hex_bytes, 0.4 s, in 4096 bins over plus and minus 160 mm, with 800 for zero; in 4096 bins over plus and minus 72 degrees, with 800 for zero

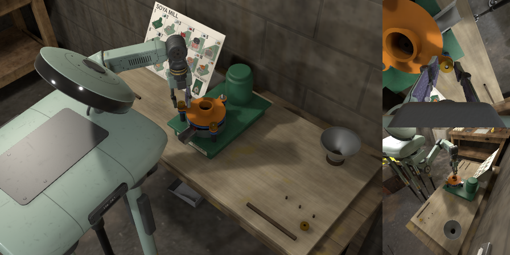R -91 1101 1192, 0 100 -1, -97 0 -23, 35. Base. Camera 1285, -4 72 69, 100 5 0

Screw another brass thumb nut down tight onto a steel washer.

8048047FE8037F450FFF4800800800
